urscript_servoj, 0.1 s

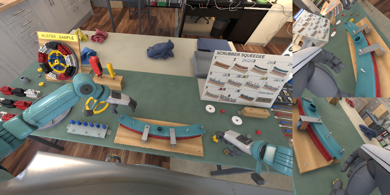R joints 4 86 -53 129 13 -24 51, 280 -303 95, 1 0 -100, 85 53 1, 12, tips 17 27 106, 18 64 106, 6 43 73. L joints 23 45 -37 117 64 -68 -26, 364 153 143, 0 0 -100, -34 94 0, 62, tips 15 -8 125, 23 -85 126, 7 -85 126. Torso joints 445. Base. Camera 101 10 651, 57 8 -82, 14 -99 0
servoj([0.0699, 1.4988, -0.9327, 2.2563, 0.2260, -0.4258, 0.8852]) # right
rq_move(224) # right
set_thumb([0.017, 0.027, 0.106]) # right
set_index([0.018, 0.064, 0.106]) # right
set_middle([0.006, 0.043, 0.073]) # right
servoj([0.3972, 0.7780, -0.6460, 2.0490, 1.1184, -1.1862, -0.4477]) # left
rq_move(89) # left
set_thumb([0.015, -0.008, 0.125]) # left
set_index([0.023, -0.085, 0.126]) # left
set_middle([0.007, -0.085, 0.126]) # left
set_torso([0.445])
set_base([0.000, 0.000, 0.0000])

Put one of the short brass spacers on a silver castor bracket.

servoj([-0.0042, 1.5351, -0.9172, 2.1611, 0.0326, -0.3535, 1.1530]) # right
rq_move(213) # right
set_thumb([0.018, 0.025, 0.106]) # right
set_index([0.017, 0.068, 0.108]) # right
set_middle([0.007, 0.043, 0.074]) # right
servoj([0.3981, 0.7773, -0.6466, 2.0493, 1.1173, -1.1874, -0.4466]) # left
set_middle([0.006, -0.086, 0.126]) # left
